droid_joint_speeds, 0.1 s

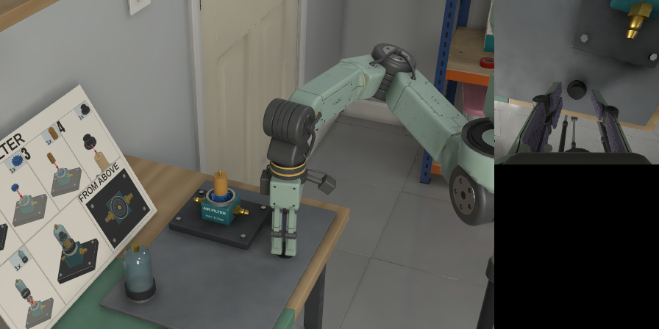R joints 77 99 -75 130 -73 96 -111, 571 -64 47, 0 0 -100, -23 -97 0, 46. Torso joints 563. Base. Camera 697 993 890, -4 -84 -54, -100 6 -1

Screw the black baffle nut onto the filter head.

[0.01, -0.06, -0.11, 0.03, -0.10, -0.05, 0.00, 0.72, 0.000, 0.000, 0.000, 0.00]
